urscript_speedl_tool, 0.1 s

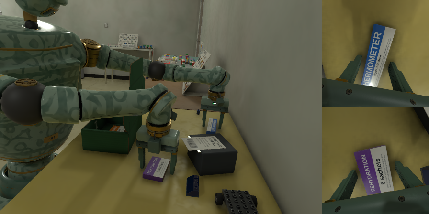R 7 382 551, 2 100 8, 97 0 -26, 80. L 239 381 871, 0 100 0, -96 0 27, 57. Base. Camera 1176, 2 33 94, 100 -5 0

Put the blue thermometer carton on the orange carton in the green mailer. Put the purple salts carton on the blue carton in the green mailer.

speedl(in_tool([-0.001, 0.005, -0.003, 0.00, 0.00, 0.00]), a=5) # right
rq_move(127) # right
speedl(in_tool([0.001, -0.006, -0.004, 0.00, 0.00, 0.00]), a=5) # left
rq_move(178) # left
set_base([0.000, 0.000, 0.00])
